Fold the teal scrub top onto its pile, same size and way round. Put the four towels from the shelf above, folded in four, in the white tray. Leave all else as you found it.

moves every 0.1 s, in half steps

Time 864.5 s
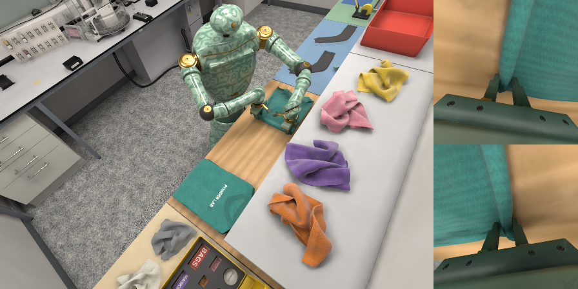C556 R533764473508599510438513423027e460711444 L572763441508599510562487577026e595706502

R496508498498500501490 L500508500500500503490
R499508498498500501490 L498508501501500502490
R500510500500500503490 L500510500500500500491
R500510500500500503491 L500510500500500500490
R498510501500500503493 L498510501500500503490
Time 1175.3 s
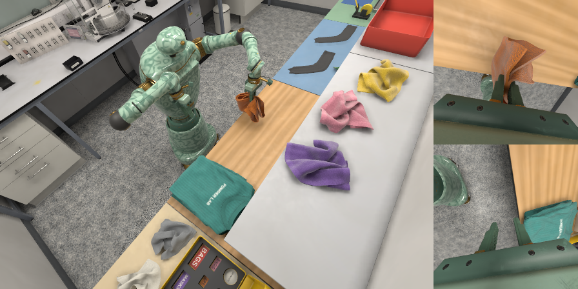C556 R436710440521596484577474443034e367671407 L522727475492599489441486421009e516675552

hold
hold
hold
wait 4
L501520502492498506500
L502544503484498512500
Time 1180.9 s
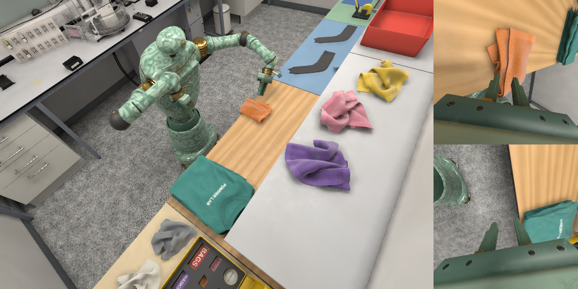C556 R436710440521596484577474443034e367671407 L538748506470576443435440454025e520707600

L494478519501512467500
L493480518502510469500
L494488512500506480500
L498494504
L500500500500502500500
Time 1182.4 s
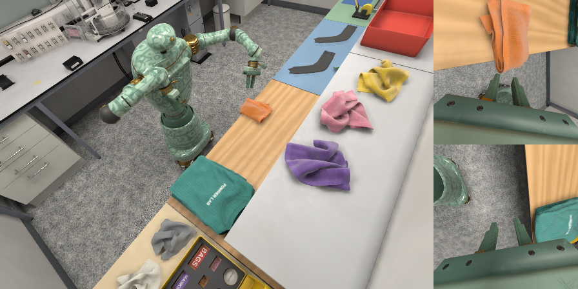C556 R421710451522596484577473443034e353671417 L523744520480581445423453458025e504704616

hold
hold
hold
hold
hold
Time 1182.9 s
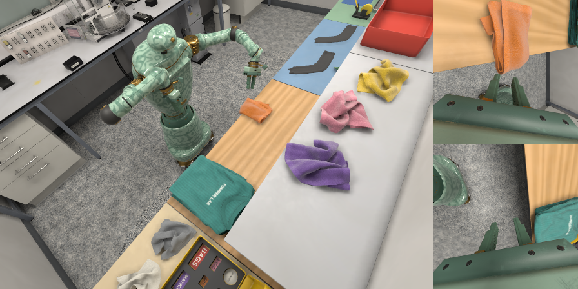C556 R422710450521596484577473443034e353671417 L523744519480581445423452458025e505704616

hold
hold
L493502500500506487540
L488506497501512472540
L483506498502514466533
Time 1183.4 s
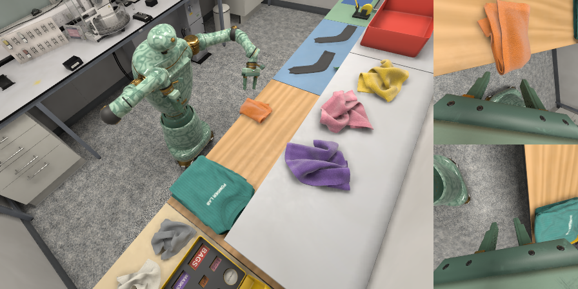C556 R422710450521596484577474443034e353671417 L521745519488583446415463462066e504704616

L483506498502514466500
L486506498502514466500
L486508498504516465500
L485508496502516466500
L485506496502514466500
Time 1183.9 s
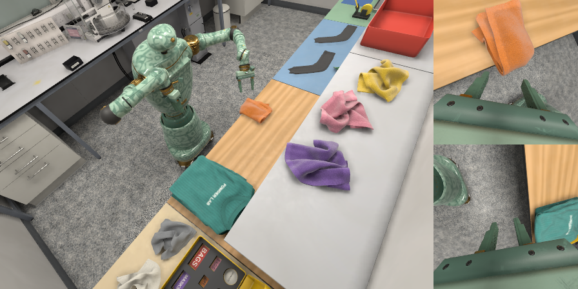C556 R422710450521596484577474443034e353671417 L518748518508585449404493474070e504705618

L483506498502514466500
L483504498502514466500
L484504495502514466500
L484504495502516466500
L484504495502516466500
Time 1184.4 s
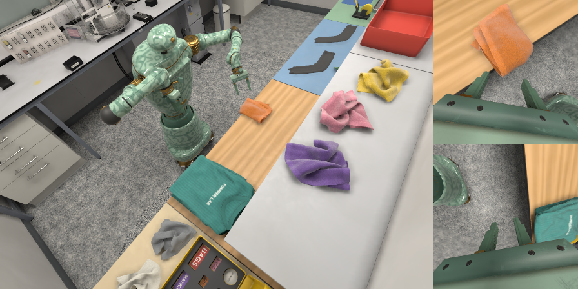C556 R422710450521596484577474443034e353671417 L513749517527581448404524487070e503706618

L485504496502514466500
L485504496502514466500
L484504495502514466500
L482504493502514466500
L481506492504512465500
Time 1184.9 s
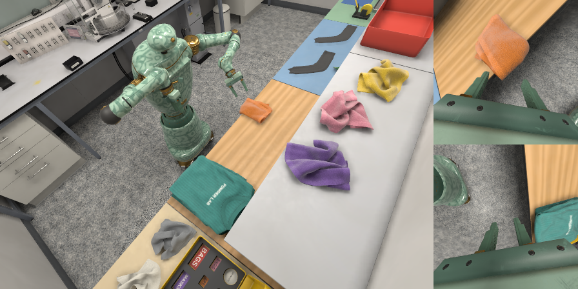C556 R422710450521596484577473443034e353671417 L509751515545571445415553500070e504710616

L482510489505510466500
L481514484507508465500
L480516483508508464500e510530453
L481516482508508464500e507530450
L481514482507506465500
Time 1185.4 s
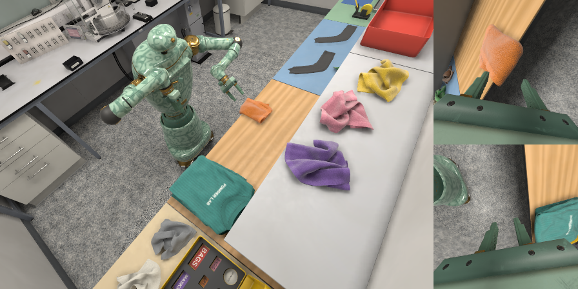C556 R422710450521596484577474443034e353672417 L505755512560559445435575510070e506717606

L478514481507506465500
L478514481508508464500
L478516481508508464500
L477516482507506462500
L478514484505506466500
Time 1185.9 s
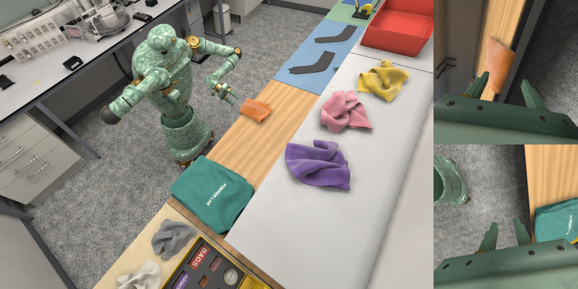C556 R422710450521596484577473443034e353672417 L499759506574538444467592519070e504729593

L487508490504504479500
L495502496
hold
hold
L516506501495500494506
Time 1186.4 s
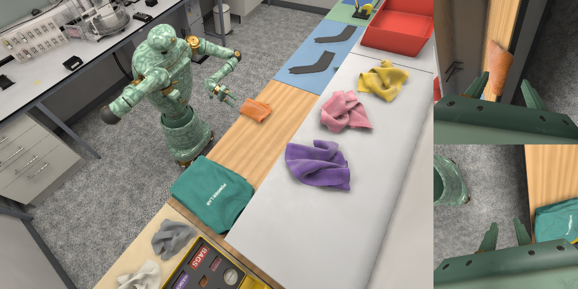C556 R422710450521596484577473443034e353672417 L498760505575534444473594520070e503732591

L534512499490500487500
L543514498489502486500e507482510
L541512495490502487500e507482502
L539508486493500490500e504486495
L536504478495500494500e504490489
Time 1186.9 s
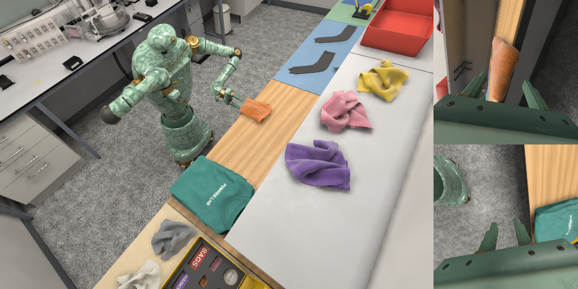C556 R422710450521596484577473443034e353671417 L508763503578521441483598513076e504728592

L536502475496500495500e506490485
L535504477498500497500e505490486
L522500486
L506498495499500498500
hold
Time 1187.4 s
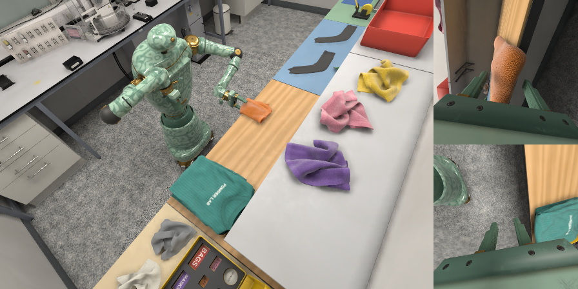C556 R422710450521596484577473443034e353671417 L515764498579517441487599510076e505727589

hold
L498498501500500500460
L498498501500500500460
L500498500500500500460
L500500500500500500490
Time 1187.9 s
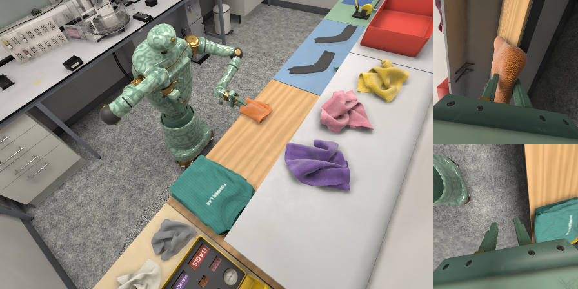C556 R422710450521596484577473443034e353671417 L515763498579517441487599510024e505727589

L500498500500500500490
L498500501500500500490
L500500500500500500490
L498500501501500502491
L498500501501500502492
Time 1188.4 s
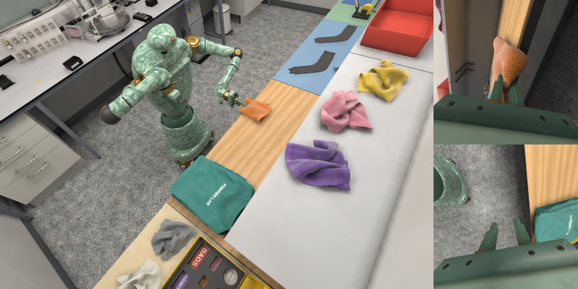C556 R422710450521596484577473443034e353671417 L515763498579517441486598511011e505727589

L498500501500500500494
L500502500500500500494
L500502500500500500494
hold
L500496500500500503500
L506474495507500510500
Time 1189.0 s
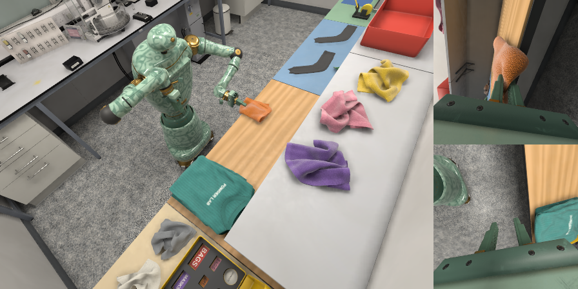C556 R422710450521596484577473443034e353671417 L515763498579517441487599510011e505727589

L513448490513500518500e517450502
L513432488516500521500e520436500
L508430487516500521500e516438495
L499430486514500519500e513442490
L494428485514500519500e509444486
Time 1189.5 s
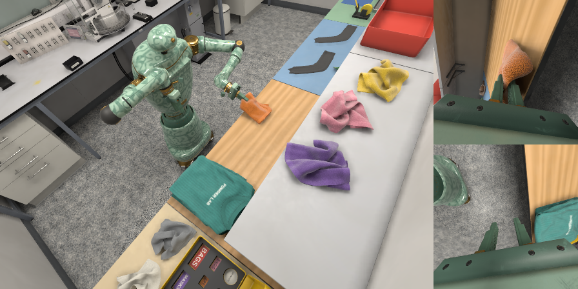C556 R422710450521596484577474443034e353672417 L517747495574538444470593523010e509712589

L489430486514500519500e507442482
L489430486514500519500
L489430486516498521500
L488432487516498521500
L474436492513500518500
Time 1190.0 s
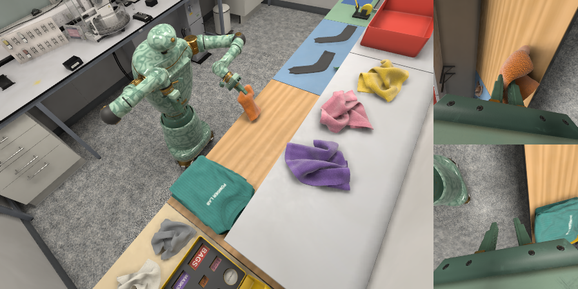C556 R422710450521596484577473443034e353671417 L514729491566557451455582534010e510697583

L462442499511500514500
L450448503508500511500
L444452505507500510500
L440454507507500510500
L439454508507500510500
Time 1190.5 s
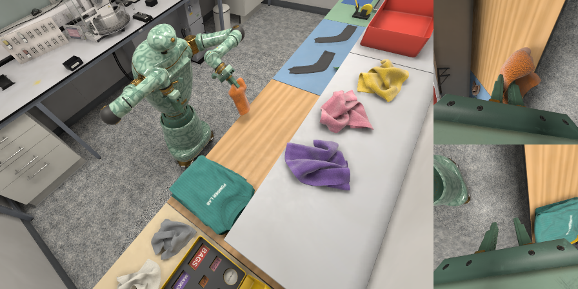C556 R422710450521596484577474443034e353671417 L501715492560566455447575540010e508683577

L439454508507500510500
L438454507507500510500
L438454507507500510500
L443456507507500510500
L465472506
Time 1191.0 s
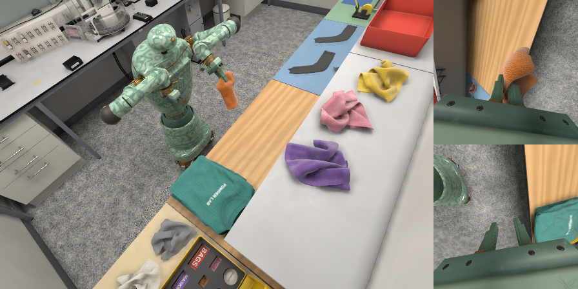C556 R422710450521596484577474443034e353671417 L485703494554573459442568544010e501666572

L485490504
hold
L500500500
hold
hold
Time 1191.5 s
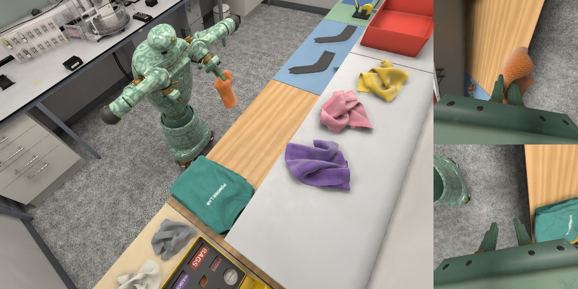C556 R422710450521596484577473443034e353671417 L483702494554574460441567545010e500664572

hold
hold
hold
hold
hold
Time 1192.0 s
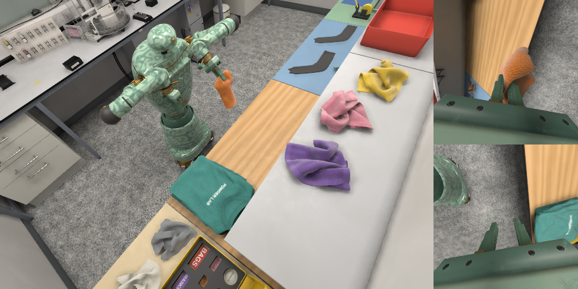C556 R422710450521596484577473443034e353671417 L483702494554574460441567545010e500664572

hold
hold
hold
hold
hold
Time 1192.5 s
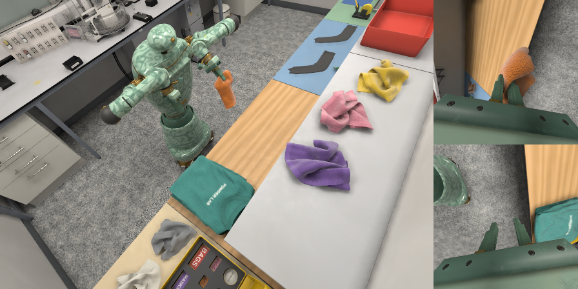C556 R422710450521596484577473443034e353671417 L483702494554574460441567545010e500664572

hold
hold
hold
hold
hold
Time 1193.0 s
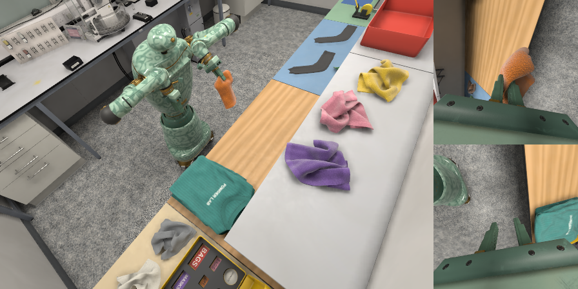C556 R422710450521596484577473443034e353671417 L483702494554574460441567545010e500664572

hold
hold
hold
hold
hold
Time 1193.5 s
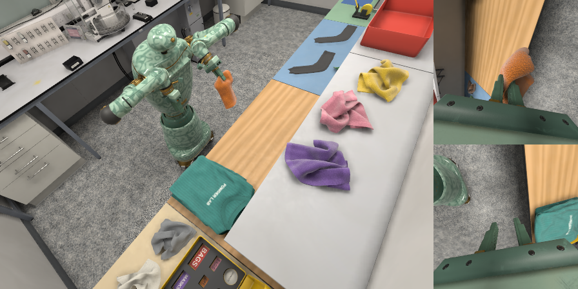C556 R422710450521596484577473443034e353671417 L483702494554574460441567545010e500664572

hold
hold
hold
hold
hold
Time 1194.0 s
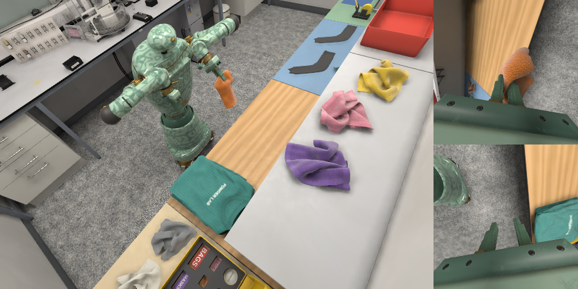C556 R422710450521596484577473443034e353671417 L483702494554574460441567545010e500664572

hold
hold
hold
hold
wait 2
B502498500
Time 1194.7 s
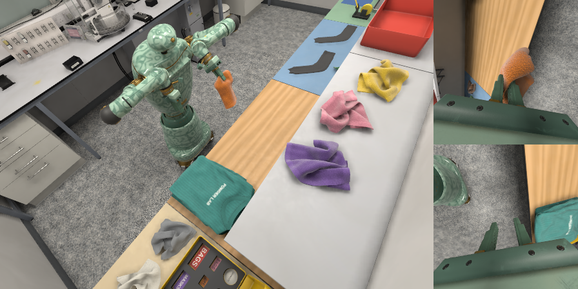C556 R422710450521596484577473443034e353671417 L483702494554574460441567545010e500664572

B504495500
L499500498501500502500 B506493500
L499500498 B507491500
B509489500
B511487500
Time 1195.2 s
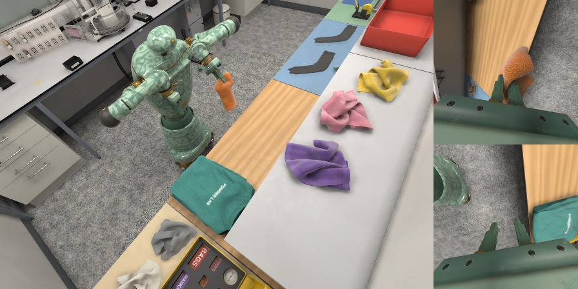C556 R422710445521596484577473443034e354671412 L484702489554574460441567545010e501664566

B513485500
B515482500
B516480500
B517479500
B519478500
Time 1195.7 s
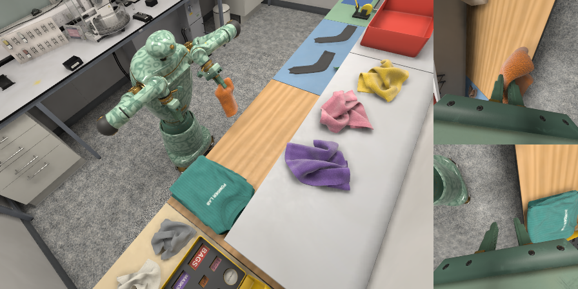C556 R423710434521596484577473443034e354671399 L484702478554574460441567545010e501664554

B521476500
B522474500
B522473501
B523472501
B524471500
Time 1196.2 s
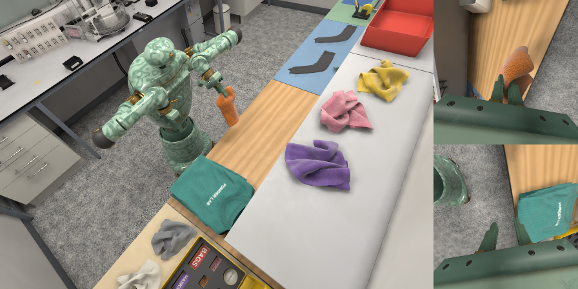C556 R424710417521596484578474443034e356671381 L485702461554574460441567545010e502664536

B525470500
B526469500
B526469500
B526469500
B527468500
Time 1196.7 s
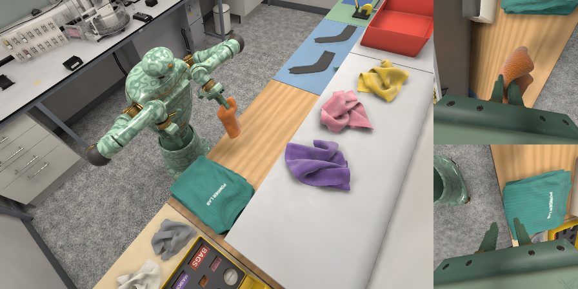C556 R425710394521596484578474443034e357671360 L487702438554574460441567545010e504664515

B527468500
B527468500
B526468500
B526469500
B525470500
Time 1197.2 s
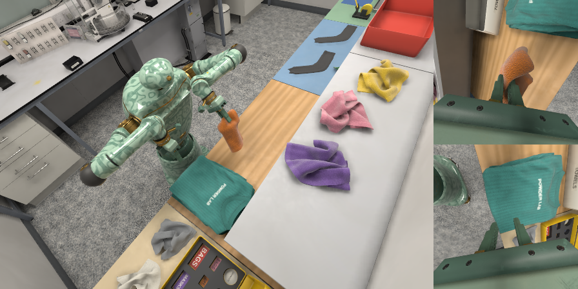C556 R427710372521596484578473443034e358671338 L488702416554574460441567545010e505664493

B525470500
B524471501
B524472501
B522473500
B521474500
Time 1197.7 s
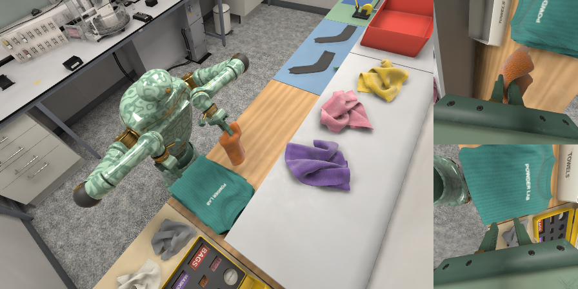C556 R428710354521596484578473443034e360671318 L489702398554574460441567545010e506664474

B520476500
B519478500
B517479500
B516481500
B514483500
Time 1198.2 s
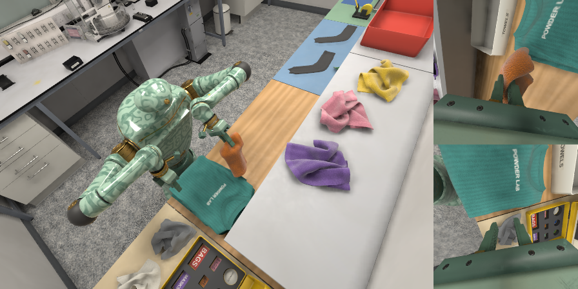C556 R429710337521596485578474443034e360671303 L490702381554574460441567545010e507664459

B513485500
B511487500
B509489500
B507491500
B505494500
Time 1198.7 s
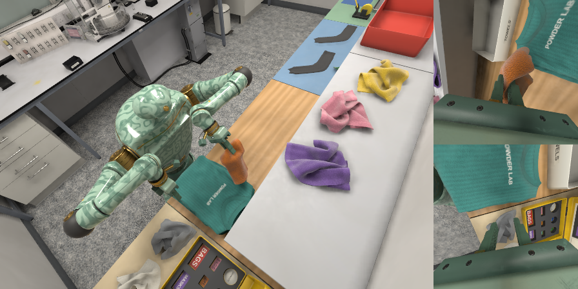C556 R429710328521596485578474443034e361671295 L491702372554574460441567545010e508664450

B504496500
hold
hold
B500499500
B501498500
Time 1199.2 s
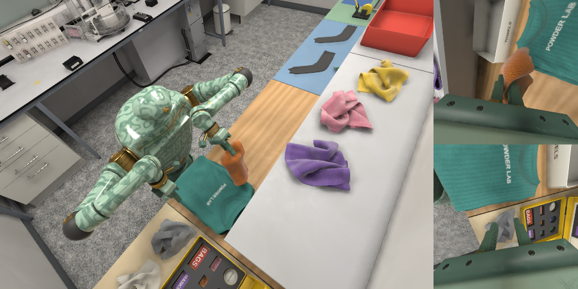C556 R430710327521596484578473443034e361671293 L491702371554574460441567545010e508664448

B502497500
B503497500
B504496500
B504495500
B505494500
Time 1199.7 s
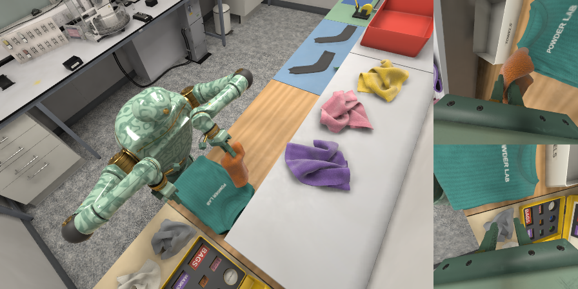C556 R430710325521596484578473443034e361671291 L491702369554574460441567545010e508664446

B505494500
B506494500
B506493500
B506492500
B506492500
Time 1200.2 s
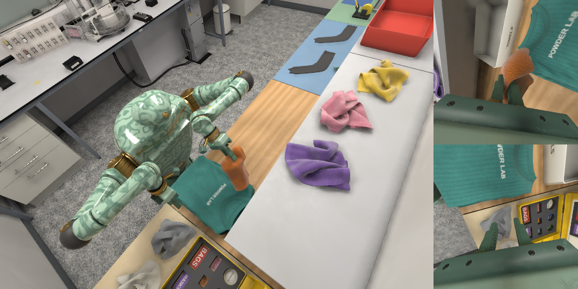C556 R430710320521596484578474443034e362671286 L492702364554574460441567545010e508664441

B507492500
B507492500
B507491500
B507491500
B507492500
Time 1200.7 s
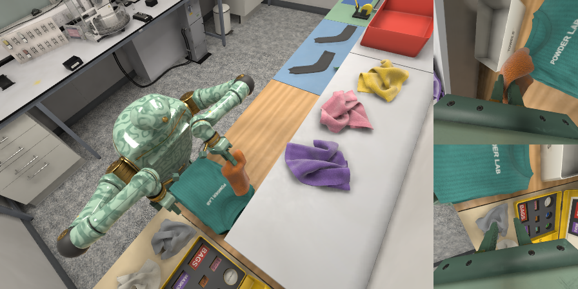C556 R430710314521596484578473443034e362671280 L492702358554574460441567545010e508664435

B507492500
B507492500
B507492500
B506493500
B505493500
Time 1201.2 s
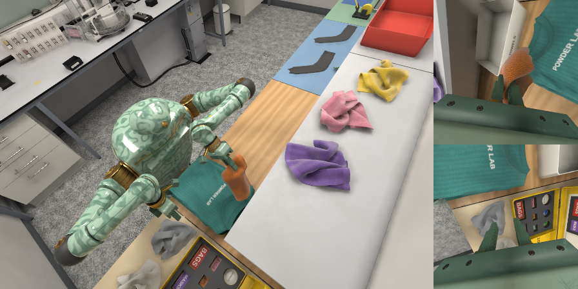C556 R431710308521596485578474443034e362671275 L492702352554574460441567545010e509664430

B505494500
B505494500
B505495500
B504495501
B503496500
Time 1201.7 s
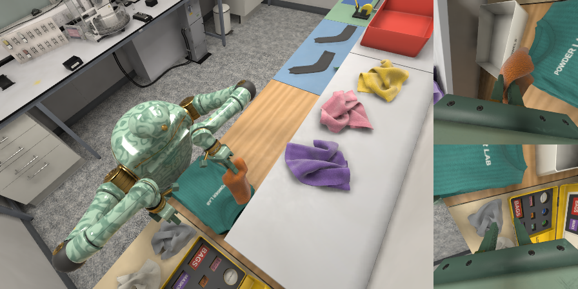C556 R431710304521596485578474443034e363671271 L493702348554574460441567545010e509664426

B502497500
hold
B501499500
hold
hold
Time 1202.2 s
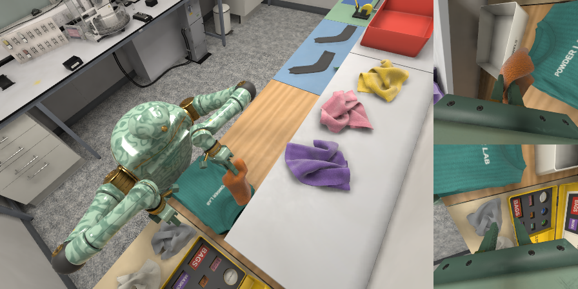C556 R431710303521596484578473443034e363671270 L493702347554574460441567545010e509664425

B501499500
hold
B501499500
B501498500
B502498500
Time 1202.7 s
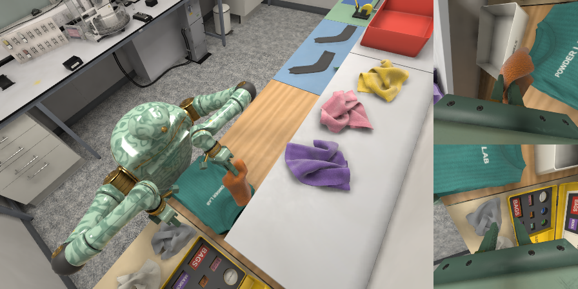C556 R431710303521596484578473443034e363671269 L493702347554574460441567545010e509664424

B502497500
B502497500
B503497500
B503497500
B503496500
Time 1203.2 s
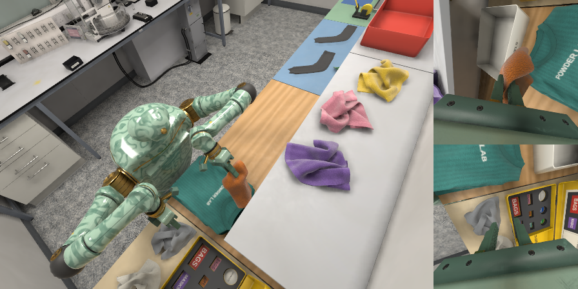C556 R431710301522596484578473443034e363671267 L493702345554574460441567545010e509664422

B503496500
B503496500
B503496500
B504496500
B504496500
